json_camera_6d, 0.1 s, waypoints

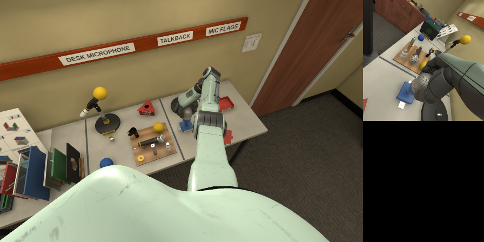R 32 -44 963, 0 57 82, -96 22 -15, 47, tips 21 22 149, 31 87 150, 8 89 150, -13 51 68. Base. Head 46 55. Camera 915, 0 -57 -82
{"arm": {"position": [0.032, -0.044, 0.963], "rotation": [0.270, 0.793, -0.546, -0.963, 0.223, -0.152], "gripper": 0.047, "thumb": [0.021, 0.022, 0.149], "index": [0.031, 0.087, 0.150], "middle": [0.008, 0.089, 0.150], "ring": [-0.013, 0.051, 0.068]}, "base": [0.000, 0.000, 0.000], "head": [0.808, 0.966]}

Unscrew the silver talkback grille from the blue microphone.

{"arm": {"position": [0.034, -0.047, 0.966], "rotation": [0.250, 0.797, -0.550, -0.968, 0.205, -0.144], "gripper": 0.034, "thumb": [0.021, 0.022, 0.149], "index": [0.031, 0.088, 0.150], "middle": [0.008, 0.089, 0.150], "ring": [-0.013, 0.051, 0.068]}, "base": [0.000, 0.000, 0.000], "head": [0.801, 0.965]}
